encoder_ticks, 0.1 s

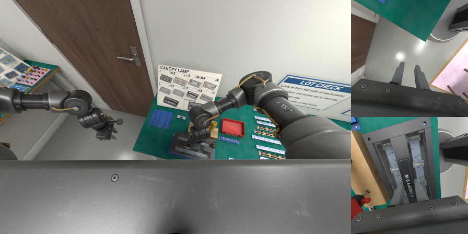R joints 70 11 -120 116 -68 -32 119, 308 -111 82, 0 0 -100, -97 25 0, 26. L joints 80 55 -118 123 -61 -24 -116, 352 349 141, 0 0 -100, -100 -1 0, 27. Torso joints 865. Base. Camera 116 -1 782, 48 0 -88, 0 -100 0
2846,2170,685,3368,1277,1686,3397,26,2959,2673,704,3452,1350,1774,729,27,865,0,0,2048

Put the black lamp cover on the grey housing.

2841,2172,684,3361,1281,1682,3388,16,2959,2673,704,3453,1350,1774,729,27,865,0,0,2048
